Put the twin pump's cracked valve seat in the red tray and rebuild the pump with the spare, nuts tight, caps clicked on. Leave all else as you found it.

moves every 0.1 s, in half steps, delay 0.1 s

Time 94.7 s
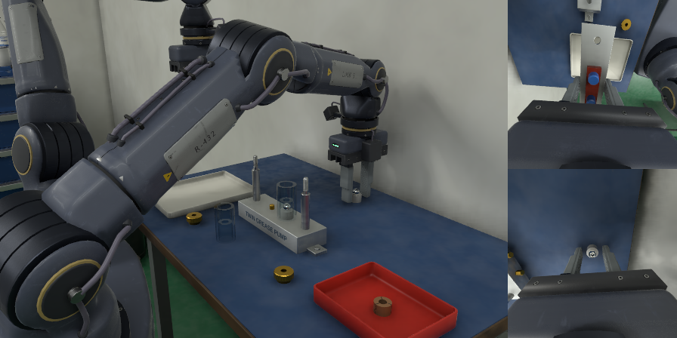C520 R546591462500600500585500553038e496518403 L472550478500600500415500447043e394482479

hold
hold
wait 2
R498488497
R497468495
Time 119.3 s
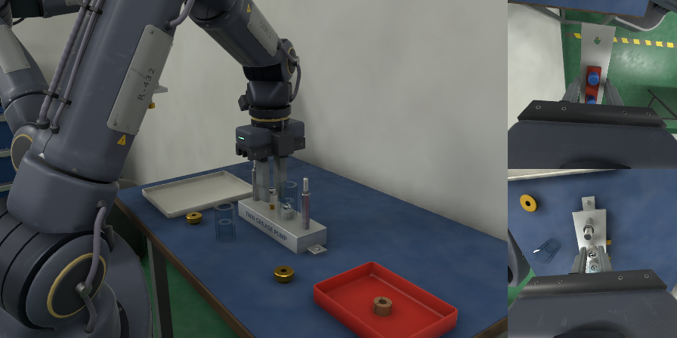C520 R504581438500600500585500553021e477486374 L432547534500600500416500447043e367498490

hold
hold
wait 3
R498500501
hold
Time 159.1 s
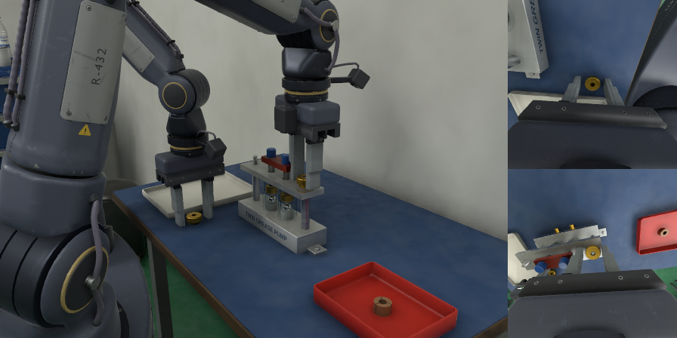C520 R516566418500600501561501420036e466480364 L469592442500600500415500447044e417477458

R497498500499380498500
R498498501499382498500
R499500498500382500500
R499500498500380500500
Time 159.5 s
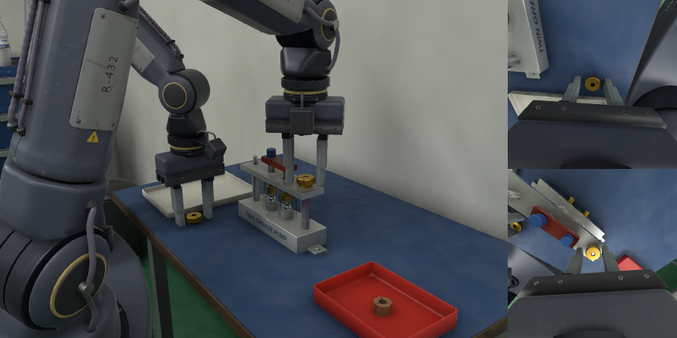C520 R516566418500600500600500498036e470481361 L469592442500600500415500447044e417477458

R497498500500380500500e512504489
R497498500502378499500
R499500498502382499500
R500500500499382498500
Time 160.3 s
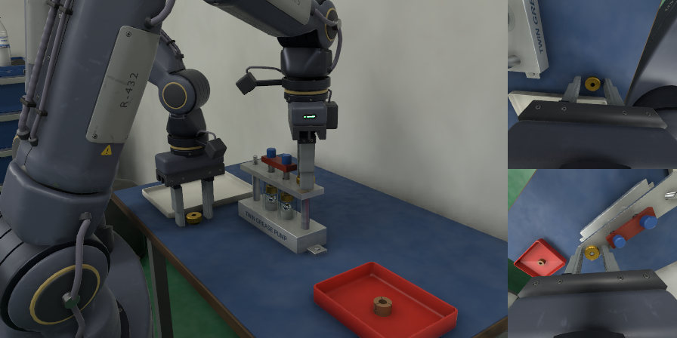C520 R516566418500600500481500598036e477484355 L469592442500600500415500447044e417477458

R500500500500392500500
R499498498502440499500
R497498500
hold
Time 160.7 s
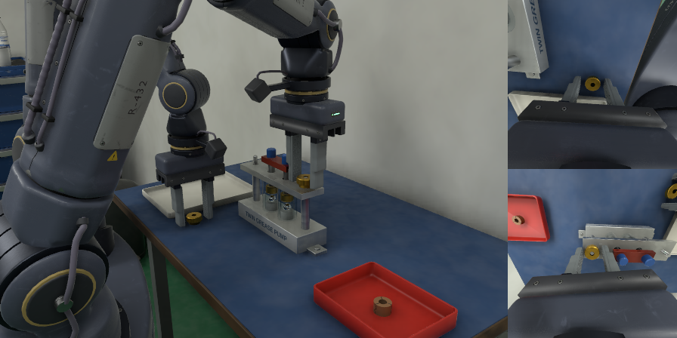C520 R516566418500600501436500577036e479485353 L469592442500600500415500447044e417477458

hold
R500500500500500500480
Re497496507
R499498498
hold
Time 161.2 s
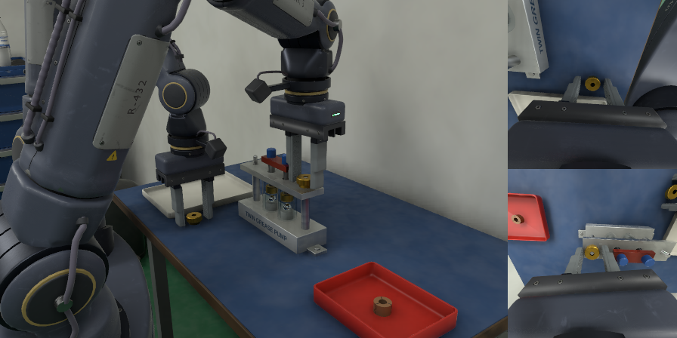C520 R516566418500600501436500577036e478484353 L469592442500600500415500447044e417476458

hold
hold
R497500500500516500500
R497500500500560500500
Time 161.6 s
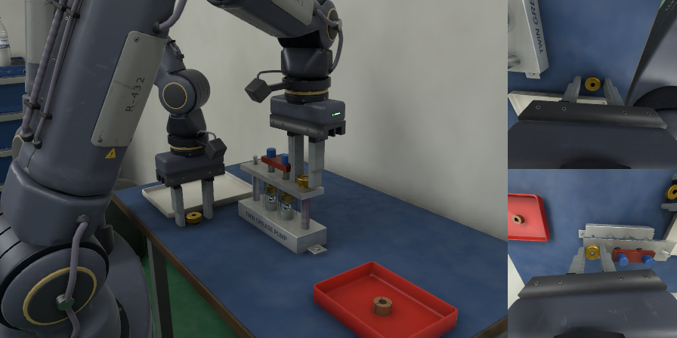C520 R516566418500600501437500578027e478484354 L469592442500600500415500447044e417476458

R498500501498600501500
R498500501498616501500
R498500501500620500500
R498500501500618500500
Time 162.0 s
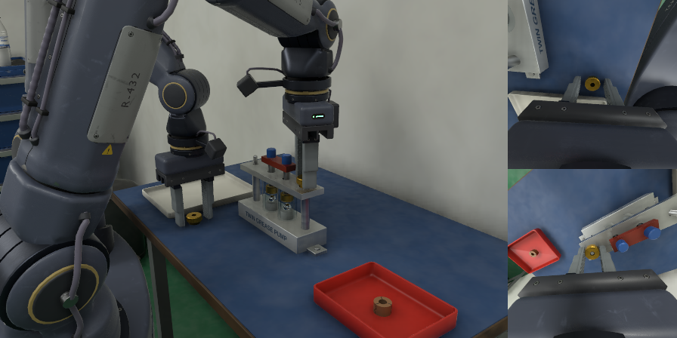C520 R516566418500600500505500600027e476483356 L469592442500600500415500447044e417476458

R498500501500620500500
R497500502500622500500
R497500502500620500500
R497500502500622500500e480494520
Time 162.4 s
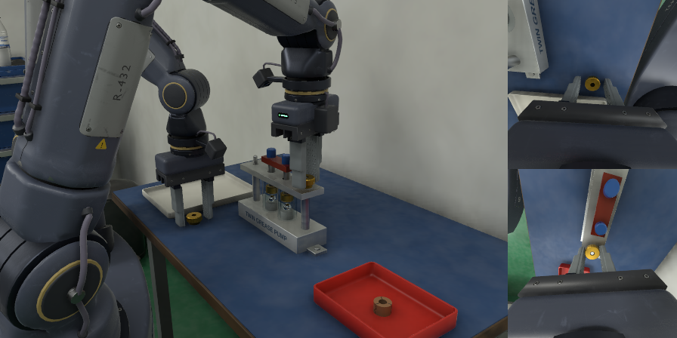C520 R516566418500600500581500559027e473481359 L469592442500600500415500447044e417476458

R497500502501620502500
R497500502501618502500
R498500501500620500500
R497500502500622500500
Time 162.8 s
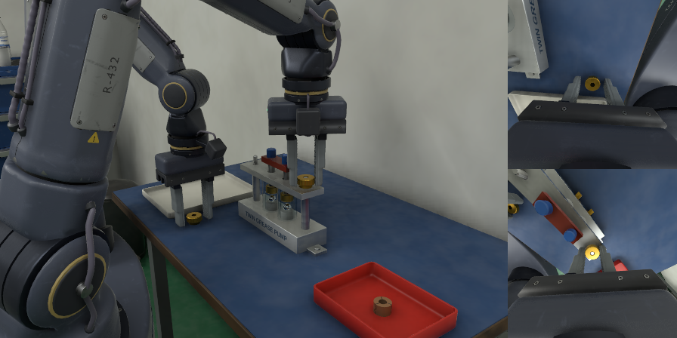C520 R516566418500600500597500475027e469480362 L469592442500600500415500447044e417476458

R497500502501622502500
R498500501501622502500e477496524
R498500501500618500500
R498500501500622500500
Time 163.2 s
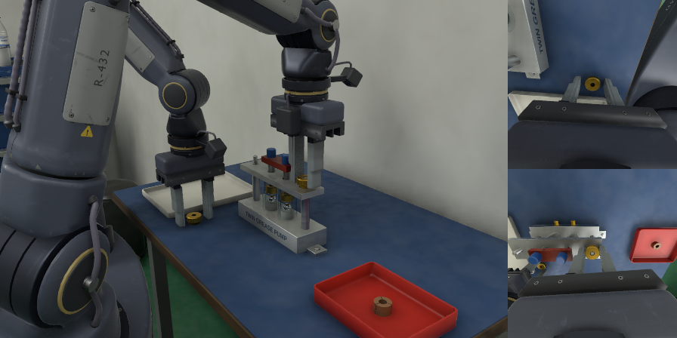C520 R516566418500600500540500408027e464480367 L469592442500600500415500447044e417476458

R498500501500620500500
R498500501500620500500
R498500501500622500500
R498500501500618500500
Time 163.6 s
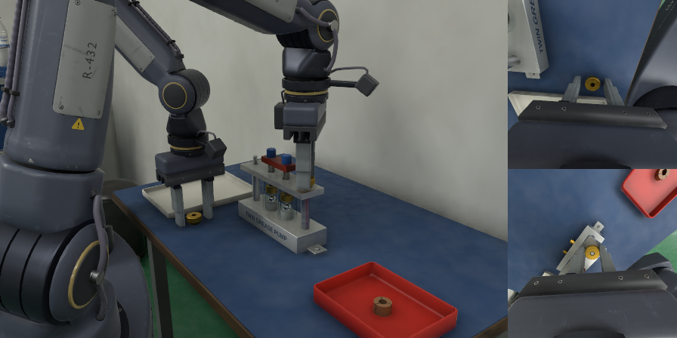C520 R516566418500600500454500411027e460479372 L469592442500600500415500447044e417476458

R498500501500622500500
R498500501500622500500e471504538
R497500500500618500500
R497500500500620500500
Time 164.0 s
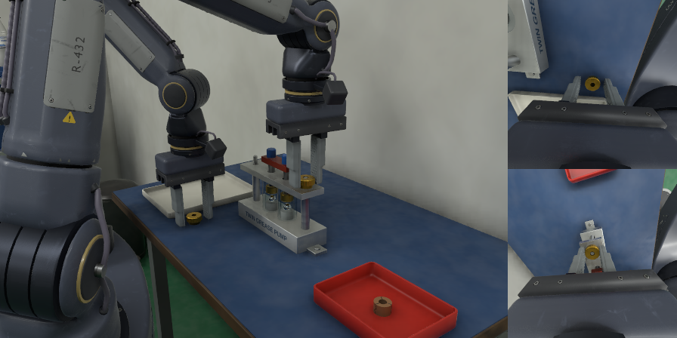C520 R516566418500600500402500481027e454480379 L469592442500600500415500447044e417476458

R497500500500620500500
R497500500500622500500
R496500501500606500500
R496500501500558500500
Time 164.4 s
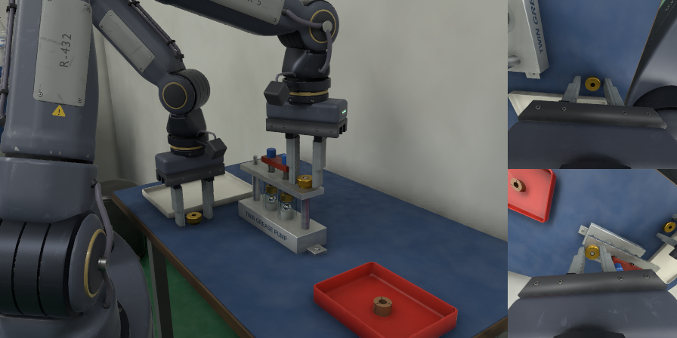C520 R516566418500600500424500565027e448482388 L469592442500600500415500447044e417476458

R496500501500518500500
hold
hold
R497498500500500500500
hold
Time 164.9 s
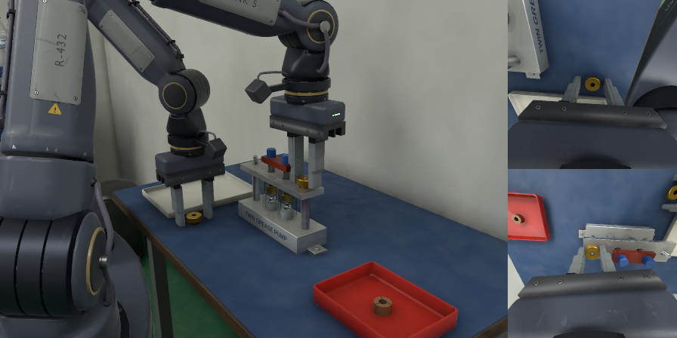C520 R516566418500600500435500576027e448483389 L469592442500600500415500447044e417476458

hold
hold
R499498498500500500500
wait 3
R497498500500500500510
R497498500500500500509
hold
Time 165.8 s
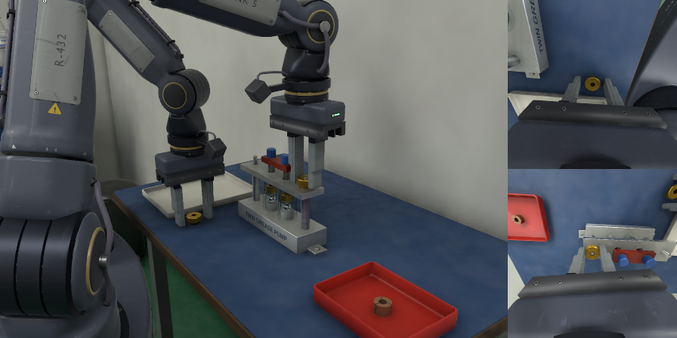C520 R516566418500600500436500577027e448483389 L469592442500600500415500447044e417476458

hold
R499500498500496500500
R499500498500458500500
R497500500500410500500
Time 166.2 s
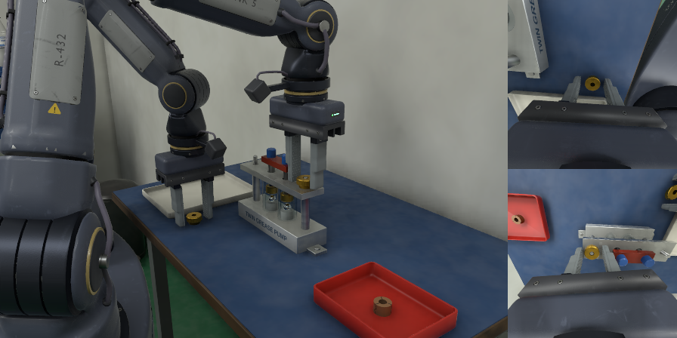C520 R516566418500600500432500574037e449482388 L469592442500600500415500447044e417476458

R497500500500386500500
R499498498500382500500
R499498498500382500500
R499498498502382499500
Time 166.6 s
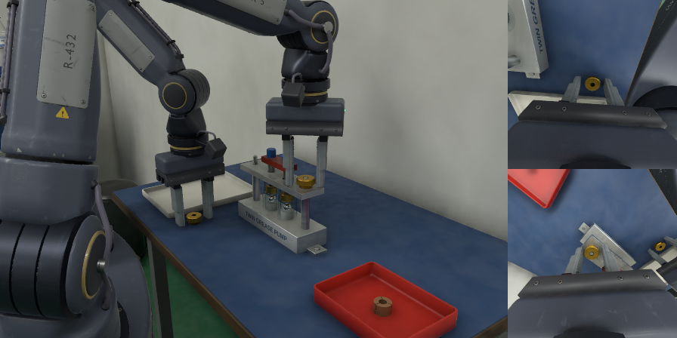C520 R516566418500600500400500499036e455480378 L469592442500600500415500447044e417476458

R499498498502380499500
R499498498500380500500
R497500500500382500500
R497500500500382500500
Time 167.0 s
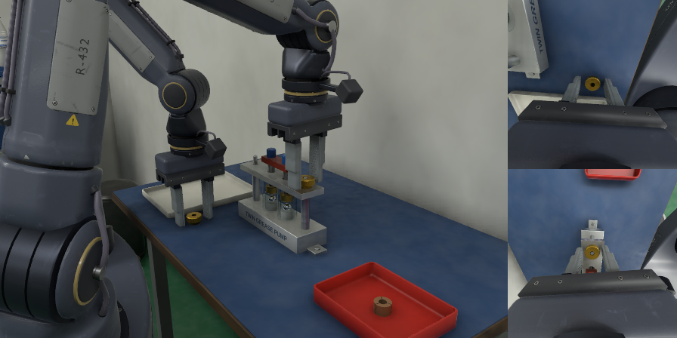C520 R516566418500600500438500422036e461479371 L469592442500600500415500447044e417476458

R499498498500380500500
R500498500500380500500e517502483
R498498501502378499500
R497498500502382499500
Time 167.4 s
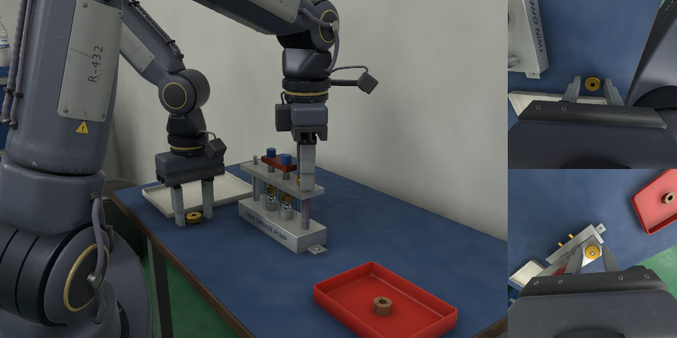C520 R516567418500600500524500403036e465480366 L469592442500600500415500447044e417476458

R499500498500384500500
R499500498499382498500
R499498498499378498500
R497498500500378500500
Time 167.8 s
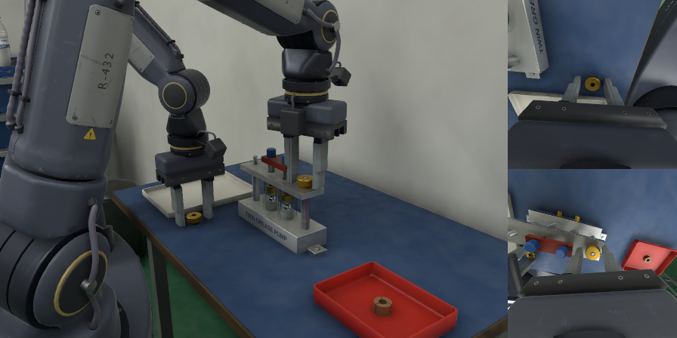C520 R516567418500600500590500457036e469481362 L469592442500600500415500447044e417476458

R498500501500382500500
R499500498500382500500
R499498498500380500500e512504489
R499498498502378499500
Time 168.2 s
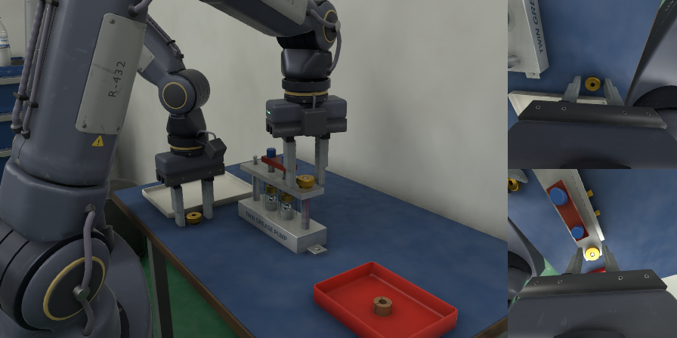C520 R516567418500600500591500542036e473482359 L469592442500600500415500447044e417476458

R498498501502378499500
R497500500500378500500
R497500500499378498500
R499498498500382497500
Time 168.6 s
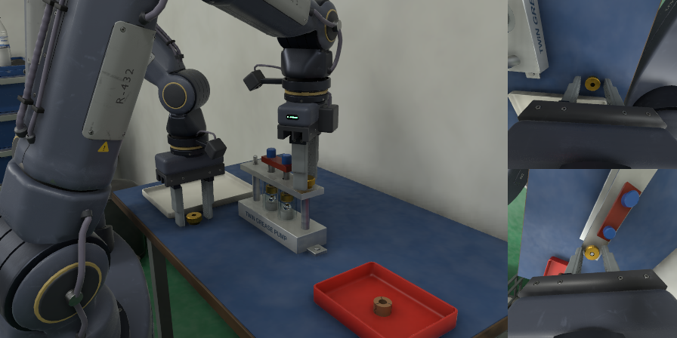C520 R516567418500600500522500597036e476483356 L469592442500600500415500447044e417476458

R499498498500380500500
R499498498500382500500
R500500500500420500500
R498500501500466500500
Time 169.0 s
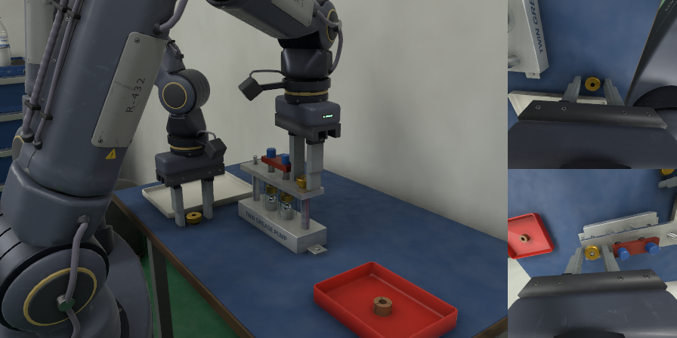C520 R516566418500600500442500581036e479485353 L469592442500600500415500447044e417476458

hold
hold
R499498498500502500480
hold
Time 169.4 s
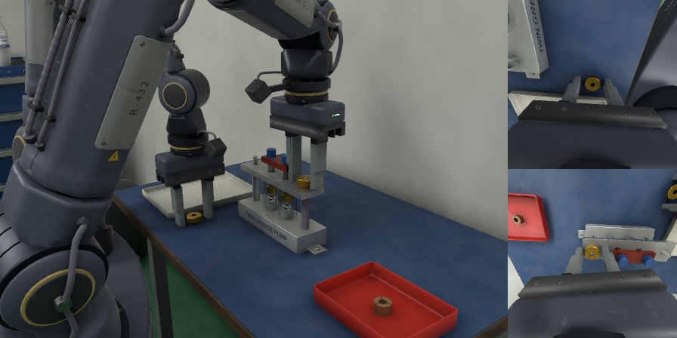C520 R516567419500600500436500577036e480485353 L469592442500600500415500447044e417476458

hold
hold
R497498500502502499500
R497498500502538499500
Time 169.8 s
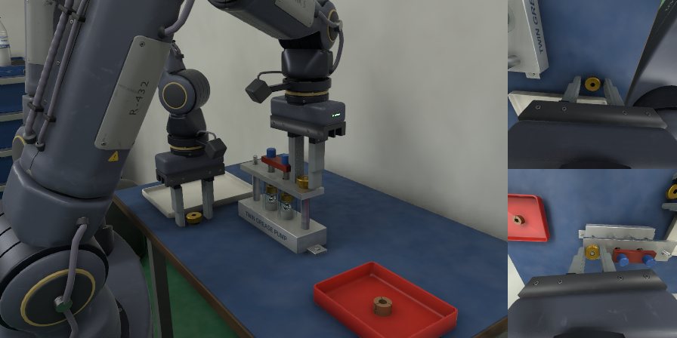C520 R516567418500600500437500577027e479485353 L469592442500600500415500447044e417476458

R497498500500584500500e485492513
R497498500501608502500
R497498500501616502500
R497498500501616502500
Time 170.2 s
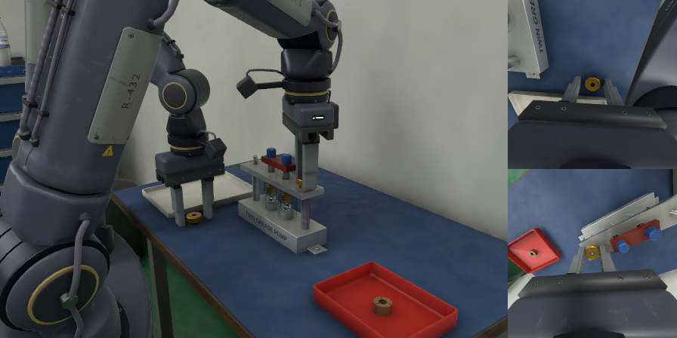C520 R516567418500600500505500600027e476483355 L469592442500600500415500447044e417476458

R497498500501614502500
R496498501501614502500
R496498501500616500500
R497498502500616500500
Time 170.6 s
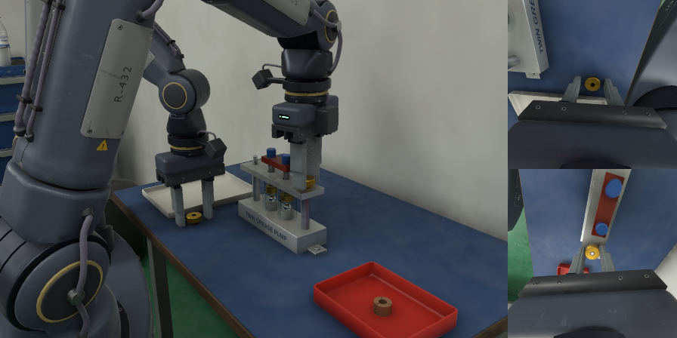C520 R516567418500600500578500562027e473482358 L469592442500600500415500447044e417476458

R497498502500616500500e481494518
R497498502501616502500
R497498502501616502500
R498498501501616502500
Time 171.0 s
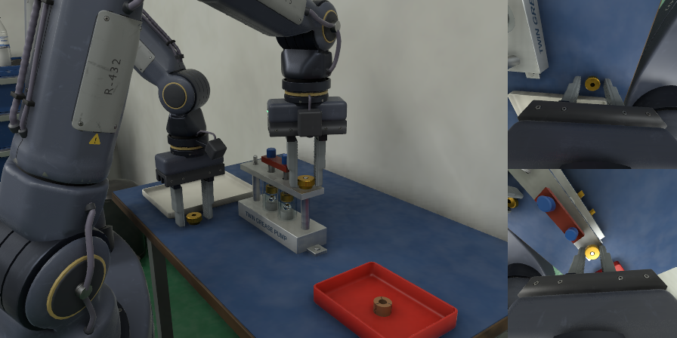C520 R516567418500600500598500481027e469481361 L469592442500600500415500447044e417477458

R498498501500616500500
R498498501500614500500
R498500501501616502500
R498500501501616502500e479496525
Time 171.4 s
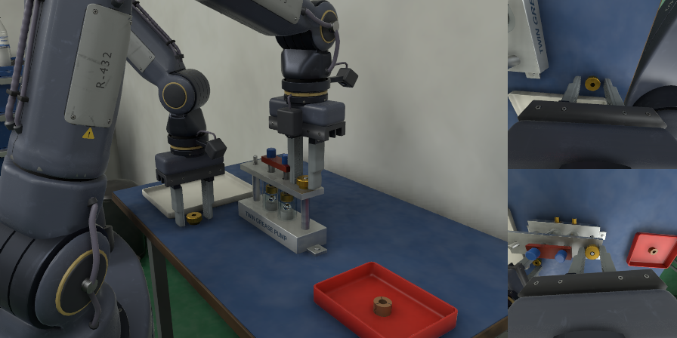C520 R516567418500600500549500413027e466480365 L469592442500600500415500447044e417477458

R498500501500616500500
R498500501500614500500
R498500501500616500500
R497500500500614500500
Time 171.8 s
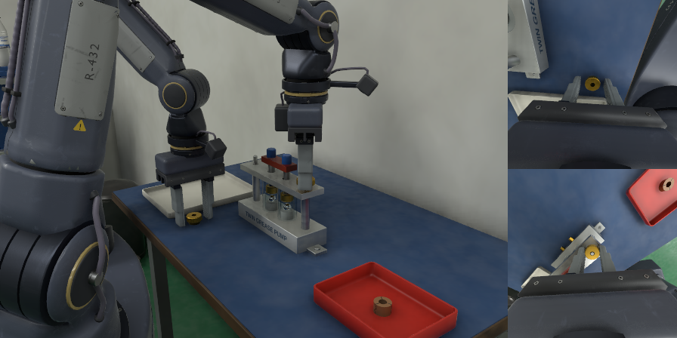C520 R516567418500600500466500406027e462479370 L469592442500600500415500447044e417476458

R497500500500616500500
R497500500500614500500
R497500500500616500500
R497500500500614500500e472504537
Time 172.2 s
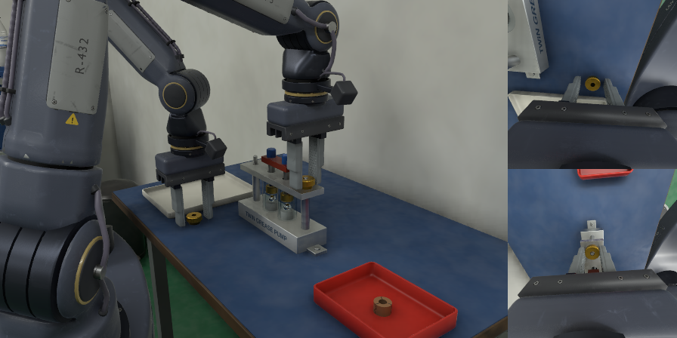C520 R516567418500600500407500464027e457480376 L469592442500600500415500447044e417476458

R497500500500616500500
R497500500500614500500
R497500500500612500500
R497500500500588500500
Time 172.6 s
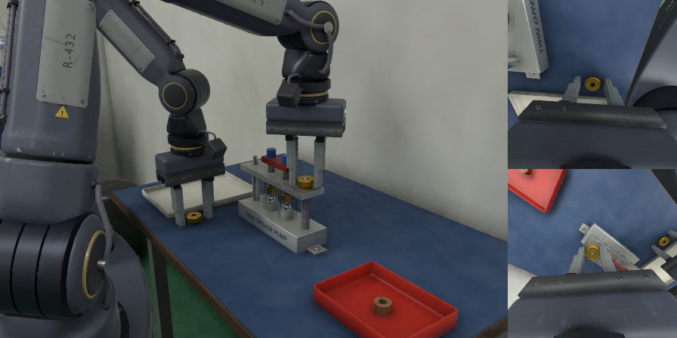C520 R516567418500600500412500547027e451481384 L469592442500600500415500447044e417476458

R497500500500562500500
R497500500500544500500e486510525
R494500499500538500500e480516537
R496500501500526500500
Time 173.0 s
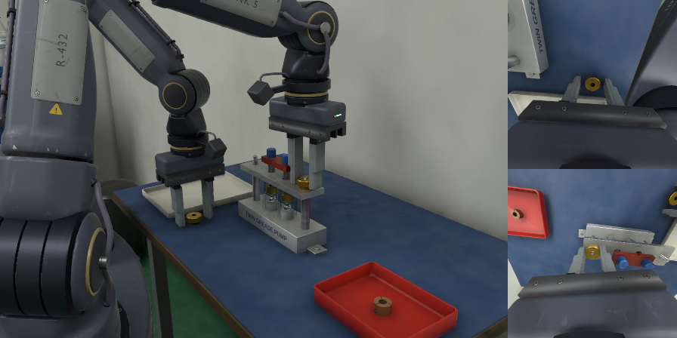C520 R516567418500600500436500577026e447484390 L469592442500600500415500447044e417477458

hold
hold
R497500500501512502500e492510523
R497500500501522502500e484518539
